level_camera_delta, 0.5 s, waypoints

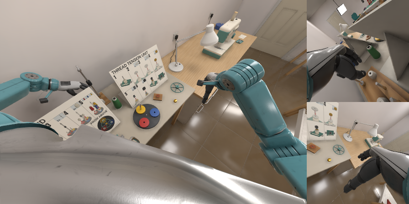R 247 388 308, 0 100 0, 30 0 95, 96, tips 15 -12 123, 21 106 124, 4 106 125. L -424 515 382, 17 98 10, -86 20 -47, 30, tips 15 -24 125, 24 -69 125, 7 -69 125. Base. Head 17 58. Camera 1532, 0 84 54, 100 0 0

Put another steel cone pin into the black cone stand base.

R500500500500500500500 L433523444496494507501t500500500i500499500m500500500 B500500500
